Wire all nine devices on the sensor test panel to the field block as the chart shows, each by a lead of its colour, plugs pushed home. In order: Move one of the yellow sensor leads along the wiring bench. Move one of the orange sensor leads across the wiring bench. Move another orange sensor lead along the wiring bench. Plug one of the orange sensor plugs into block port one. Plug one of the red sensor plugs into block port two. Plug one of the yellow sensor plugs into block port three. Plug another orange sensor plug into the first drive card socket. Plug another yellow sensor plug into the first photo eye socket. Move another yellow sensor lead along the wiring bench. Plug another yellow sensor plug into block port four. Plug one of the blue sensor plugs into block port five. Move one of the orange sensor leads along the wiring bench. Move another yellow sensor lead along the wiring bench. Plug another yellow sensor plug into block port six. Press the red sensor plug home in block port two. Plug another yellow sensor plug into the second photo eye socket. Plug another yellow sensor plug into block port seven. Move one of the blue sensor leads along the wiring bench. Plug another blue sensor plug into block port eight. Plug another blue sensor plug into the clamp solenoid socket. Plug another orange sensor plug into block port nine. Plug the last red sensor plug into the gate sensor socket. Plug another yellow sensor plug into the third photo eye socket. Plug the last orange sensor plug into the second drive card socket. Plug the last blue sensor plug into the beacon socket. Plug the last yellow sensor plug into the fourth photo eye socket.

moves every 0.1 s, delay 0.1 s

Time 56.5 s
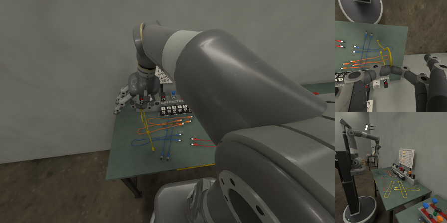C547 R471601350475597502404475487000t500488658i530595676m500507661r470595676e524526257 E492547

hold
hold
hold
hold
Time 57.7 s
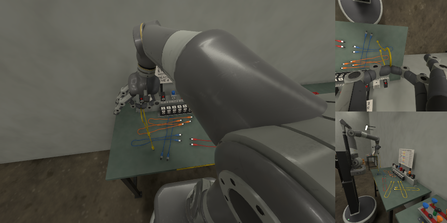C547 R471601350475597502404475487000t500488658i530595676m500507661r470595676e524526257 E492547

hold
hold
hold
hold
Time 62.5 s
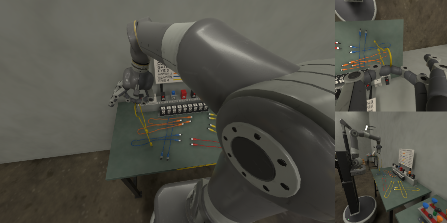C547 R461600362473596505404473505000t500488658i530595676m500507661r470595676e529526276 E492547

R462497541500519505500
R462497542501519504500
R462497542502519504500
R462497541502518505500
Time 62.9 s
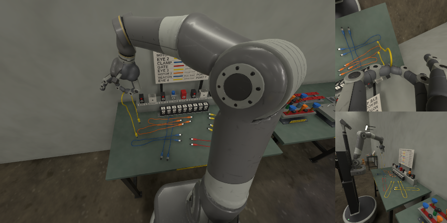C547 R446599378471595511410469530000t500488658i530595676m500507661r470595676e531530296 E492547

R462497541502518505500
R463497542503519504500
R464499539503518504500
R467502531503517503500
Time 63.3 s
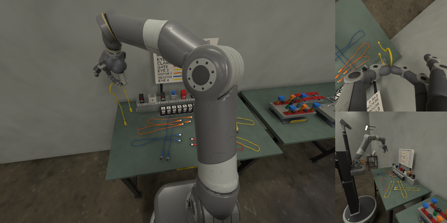C547 R430598397470593521424464553000t500488658i530595676m500507661r470595676e521539314 E492547

R476509517502514502500
R485517501502510501500
R495526484501506500500
R502533470500503499500
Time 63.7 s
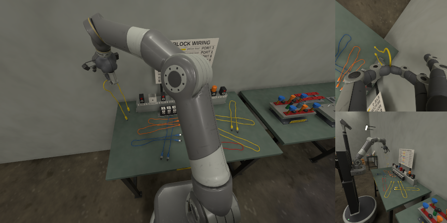C547 R419604404474592528438461568000t500488658i530595676m500507661r470595676e511544319 E492547

R505536464499501498500
R506537463499501497500
R506538463498502497500
R505539463498502497500e504493489
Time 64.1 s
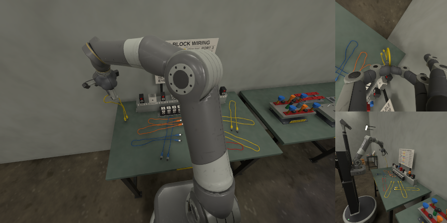C547 R420619391477593528439464570000t500488658i530595676m500507661r470595676e514539313 E492547

R505538463498501497500
R506537464498501497500
R505538463498501498500
R505538463498501498500
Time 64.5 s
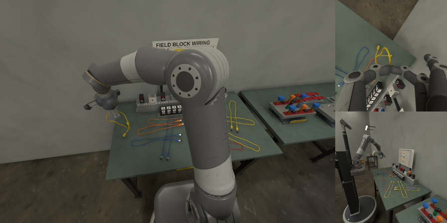C547 R423639372482595526439469573000t500488658i530595676m500507661r470595676e514536307 E492547

R506538464497501497500
R506538464497502497500
R505538463498502497500
R505538463498501497500
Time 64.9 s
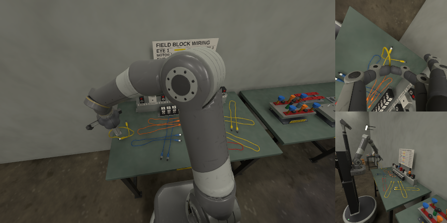C547 R425656356486596523440474576000t500488658i530595676m500507661r470595676e510537305 E492547

R506537464498501498500
R509536466499500498500
R513535469499499497500
R517533472499498497500
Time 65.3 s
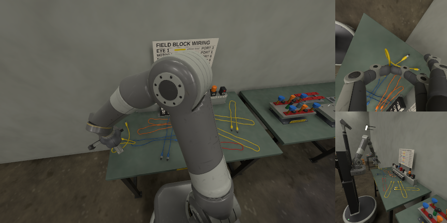C547 R428673340490597521439477576000t500488658i530595676m500507661r470595676e503538304 E492547

R523531476500496497500
R527528480501494497500
R528527481501494497500e493502499
R527528481501494497500
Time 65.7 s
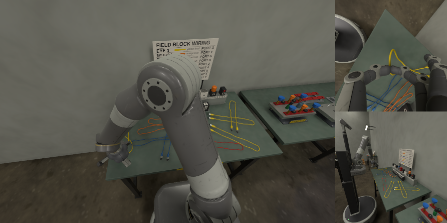C547 R439686330493598521433480572000t500488658i530595676m500507661r470595676e500539303 E492547

R525527484501495497500
R521525487501496497500
R517521492
R513518496
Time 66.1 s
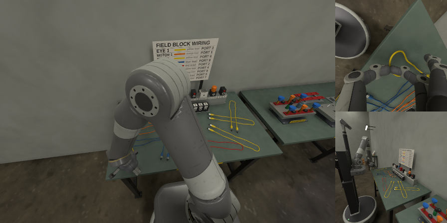C547 R448697324496597522428482567000t500488658i530595676m500507661r470595676e494541302 E492547

R508513498
R504508499
hold
hold
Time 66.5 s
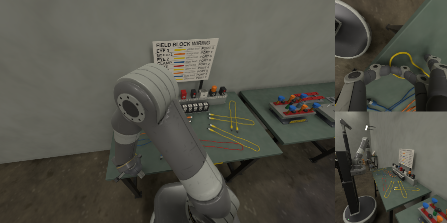C547 R452704322496597522428482567000t500488658i530595676m500507661r470595676e489544301 E492547

hold
hold
hold
hold
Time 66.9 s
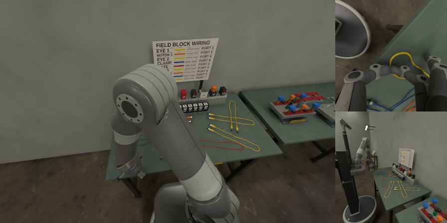C547 R452704322496597522428482567000t500488658i530595676m500507661r470595676e489543301 E492547

hold
hold
Rt500511492i500506497m500482486r500506497
Rt500500497i500518490m500499495r500517491
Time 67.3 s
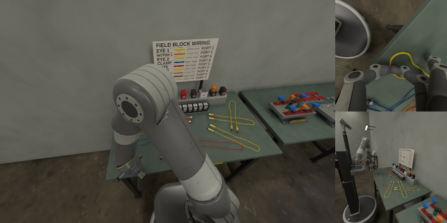C547 R452703322496597522428482567000t500488658i530595676m500507661r470595676e489544301 E492547

Rt500490499i500520488m500513498r500522487
Rt500488500i500516490m500516500r500520487
Rt500488501i500514490m500516501r500515488
Rt500494501i500510492m500507501
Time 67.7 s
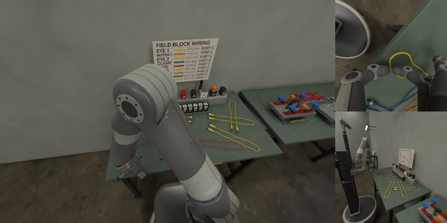C547 R452703322496597522428482567016t500479657i530615664m500519660r470618663e489544301 E492547

Ri500507494
Rt500498501
R501495500
R501487500r500501500
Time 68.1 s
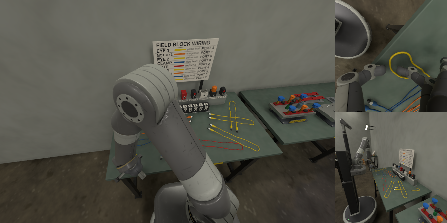C547 R452703322496597522428482567024t500476657i530624658m500523660r470624657e489543301 E492547

R500483500t500500501
R500484500t500501500
R500490500
hold
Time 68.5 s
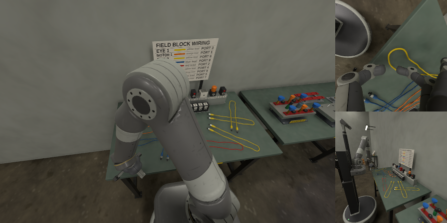C547 R452696322496597522428482567024t500475658i530624657m500523660r470625657e496539299 E492547

hold
hold
B493500500
B480500500
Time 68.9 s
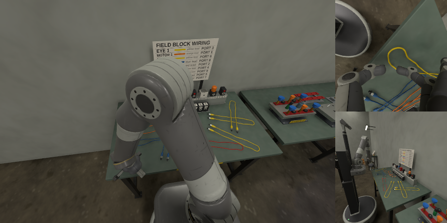C547 R452696322496598522428482567024t500475658i530624657m500523660r470625657e496539299 E492547

B469500500
B469500500
B480500500
hold
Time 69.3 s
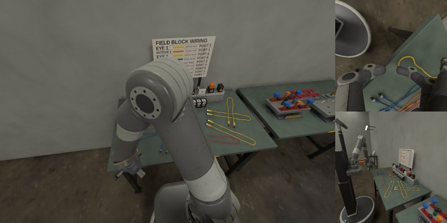C547 R452696323496597522428482567024t500475658i530624657m500523660r470625657e496539301 E492547

hold
R500500501
hold
hold
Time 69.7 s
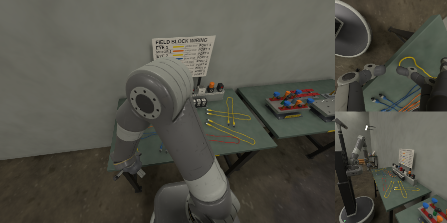C547 R452696323496597522428482567024t500475658i530624657m500523660r470625657e496539300 E492547

hold
R500497508500501500500
R500493517499502500500
R501488531499504500500
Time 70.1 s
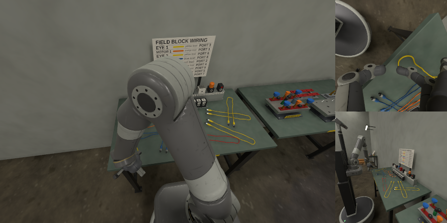C547 R452695326496598522429482568024t500475658i530624657m500523660r470625657e499539301 E492547

R501484542499505500500
R500485548498506501500
R500488551498507501500
R501492553498507500500
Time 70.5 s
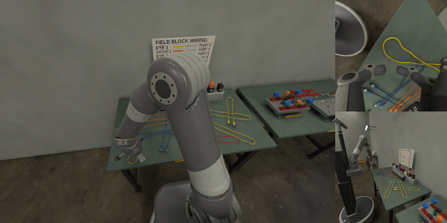C547 R452688347498598519435484575024t500475658i530624657m500523660r470625657e507540310 E492547

R501496554499506500500
R500499555499506501500
R500500555499507501500
R501500555499507501500e507520529
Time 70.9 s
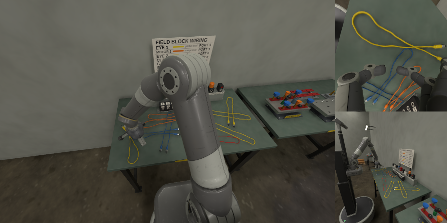C547 R453687371499599517443486581024t500475658i530624657m500523660r470625657e510547322 E492547

R501500554499507501500e506521528
R501499555499507501500e503522526
R500498554499507501500e502523524
R500498552500506501500e501523523
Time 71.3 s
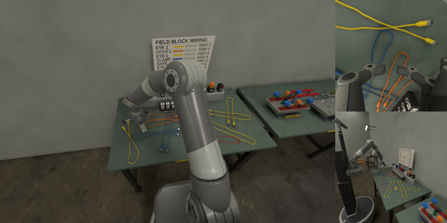C547 R454687395500599514453488587024t500475658i530624657m500523660r470625657e512557335 E492547

R501498548500506501500
R501498536500505501500
R500499523
R500499510501501500500
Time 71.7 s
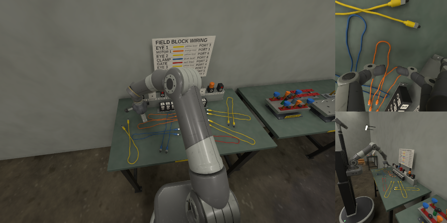C547 R454687412500599513459488590024t500475658i530624657m500523660r470625657e512566342 E492547

R500499502
hold
R500500500
R500501500
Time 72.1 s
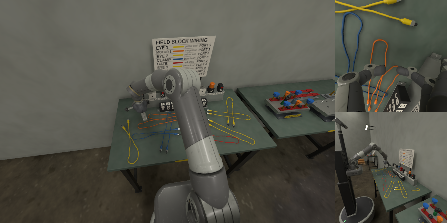C547 R454686413500599513459488591024t500475658i530624657m500523660r470625657e511566342 E492547

R499505499500503500500t500502499i500499501m500496499r500499501
R497511497500506500500i500501500m500498500r500499500
R495519495500510500500t500503498i500498502m500495498r500499501
R493526493500513500500t500499500i500500499m500500501r500501499
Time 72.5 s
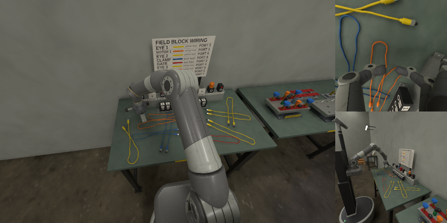C547 R453691411501599513468488594020t500477657i530625657m500520659r470622660e508568343 E492547

R493527494500513500500t500502499i500498501m500496498r500501499
R495524495500511500500t500500501i500504496m500501501r500503497
R497518497501506500500i500505496
R499512499501502500500i500505496
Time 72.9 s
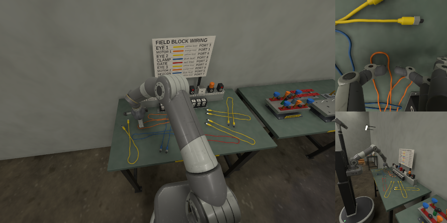C547 R450702409504599513483488598018t500477658i530621660m500519659r470622660e503574344 E492547

R500507499i500504496r500504496
R500505500500500501500
Ri500502498m500501500
Ri500504496r500504496
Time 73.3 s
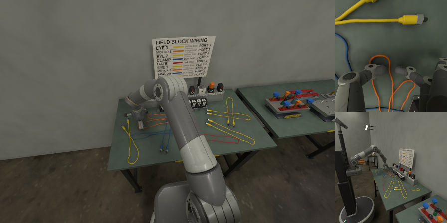C547 R450704409503599513484488598019t500477658i530622660m500520660r470622660e502575345 E492547

hold
Rt500505500i500503497m500495500r500503497
Rm500495500
Rt500505500
Rt500504500i500503497m500495500
